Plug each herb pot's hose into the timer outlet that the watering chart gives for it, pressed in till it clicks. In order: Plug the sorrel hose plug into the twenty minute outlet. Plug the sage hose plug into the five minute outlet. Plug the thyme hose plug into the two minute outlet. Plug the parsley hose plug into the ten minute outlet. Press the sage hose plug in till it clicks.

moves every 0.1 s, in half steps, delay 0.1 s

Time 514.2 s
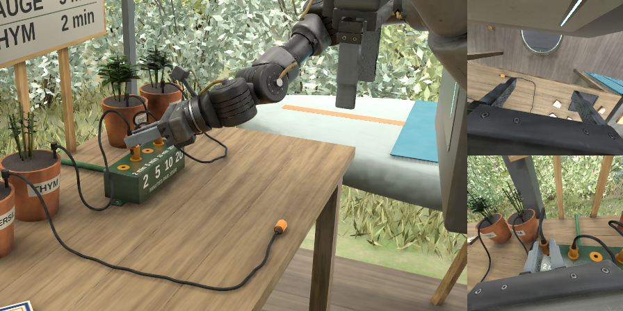C522 R448609530408537510511500599016e550556573 L535552427500600500463500407110e500464375

R487506505
R494504498502500501500
R497504497
hold
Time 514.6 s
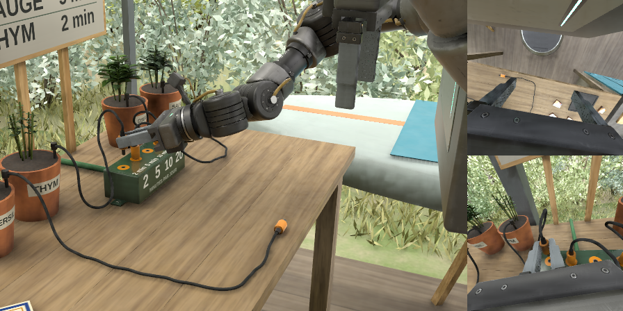C522 R445610532407533517518500598016e547560570 L535552427500600500462500407110e500464375

hold
hold
hold
hold
R500514500
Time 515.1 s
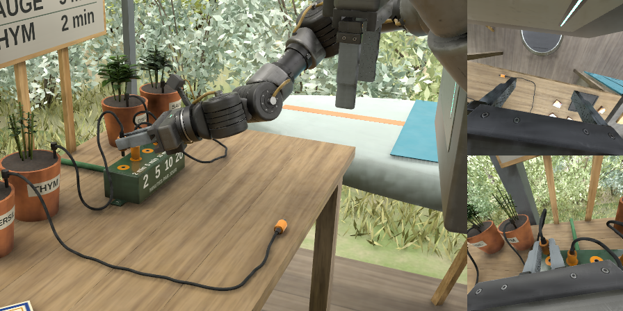C522 R445611532407533516517500598016e547560570 L535552427500600500462500407110e500464375

R498528499499500497500
R500532500
R500522500
R502520501
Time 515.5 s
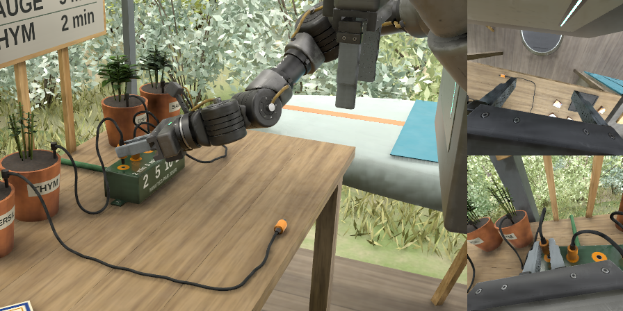C522 R444615532407534516517500598016e546562568 L535552427500600500463500407110e500464375

R500520500
R500526500
R501534498
R501542498
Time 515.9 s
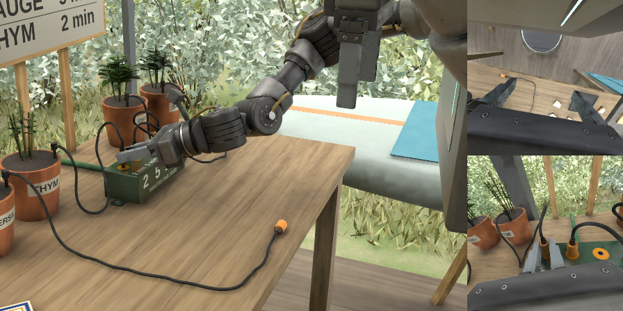C522 R444619532407533517518500598016e546564567 L535552427500600500463500407110e500464375

R501544498
R501542498
hold
R501522498
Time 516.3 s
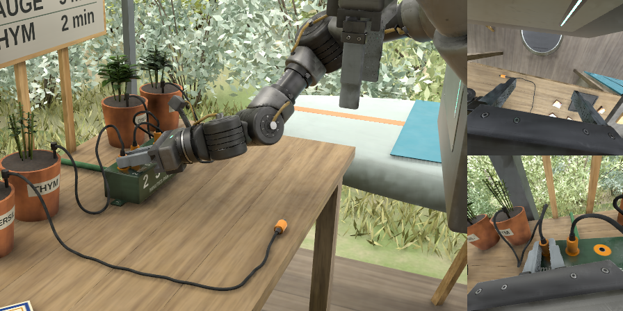C522 R444620532406530517518501598017e545567566 L536552427500600500462500407110e500464376

R501510498e499486506
R501502498
R501496498
R501494498
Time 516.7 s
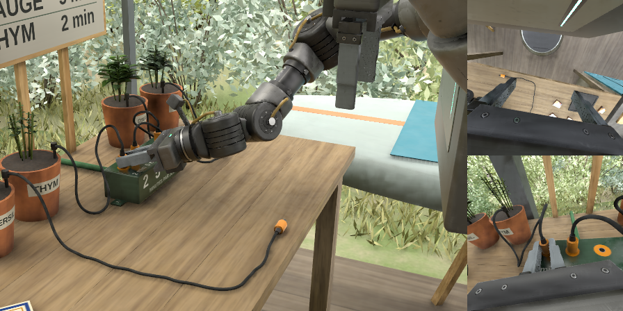C522 R444620532407533517518500598016e545565566 L535552427500600500463500407110e500464375

hold
hold
R503500499
R503504499500500500514
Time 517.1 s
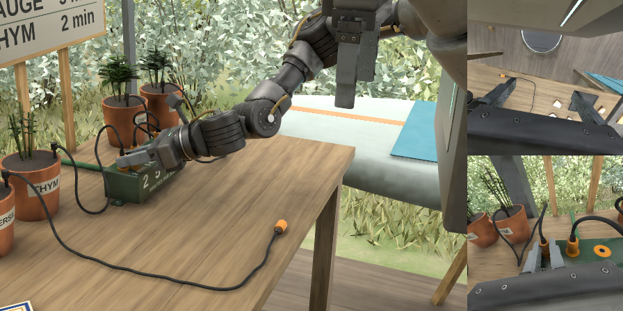C522 R444620532407534516517500598016e545565567 L535552427500600500463500407110e500464375

R503506499
hold
hold
R503498499
